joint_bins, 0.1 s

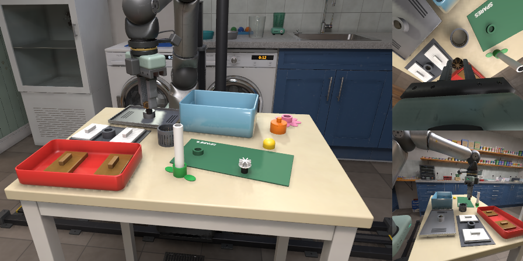R joints -22 23 -29 85 11 75 -147, 564 5 128, -1 0 -100, 66 75 0, 26. Torso joints 320. Camera 1230 224 360, -90 -13 -41, -14 99 -1

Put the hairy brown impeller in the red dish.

138 139 128 114 133 133 127 0 128
